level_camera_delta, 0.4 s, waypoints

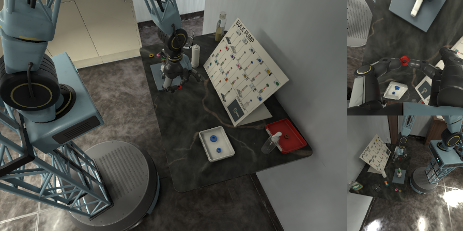R -3 695 621, 7 100 4, 77 -8 63, 15, tips 0 -21 158, 30 95 176, 0 17 161, -30 95 177. Camera 1551, -3 83 55, 100 4 0

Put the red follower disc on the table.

R547581476502516498485t500504498i500500500m500493497r500500500
